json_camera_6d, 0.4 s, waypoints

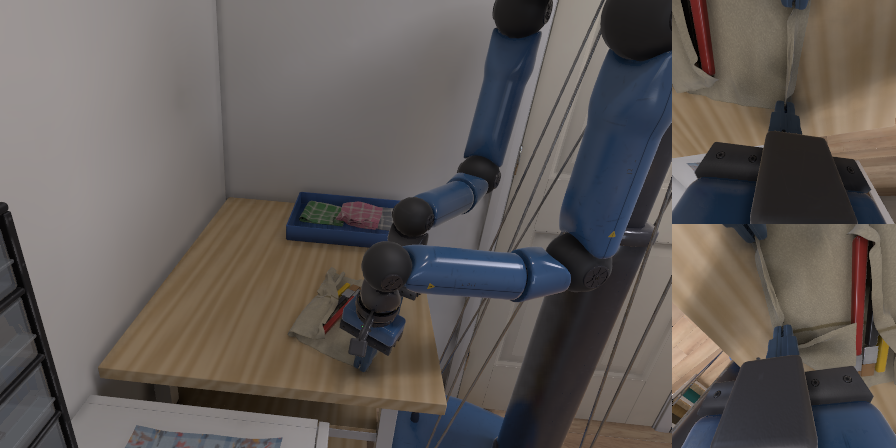R 104 198 895, -19 95 26, -86 -28 43, 2. L 49 244 791, -12 81 58, 83 40 -38, 2. Base. Camera 583, 6 -90 -44
{"right": {"position": [0.104, 0.198, 0.895], "rotation": [-0.476, 0.144, -0.867, -0.859, -0.284, 0.425], "gripper": 0.002}, "left": {"position": [0.049, 0.244, 0.791], "rotation": [0.539, -0.434, 0.722, 0.834, 0.398, -0.383], "gripper": 0.002}, "base": [0.000, 0.000, 0.000]}

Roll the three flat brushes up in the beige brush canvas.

{"right": {"position": [0.103, 0.197, 0.895], "rotation": [-0.476, 0.143, -0.868, -0.859, -0.284, 0.425], "gripper": 0.009}, "left": {"position": [0.048, 0.243, 0.791], "rotation": [0.539, -0.435, 0.722, 0.834, 0.398, -0.383], "gripper": 0.003}, "base": [0.000, 0.000, 0.000]}
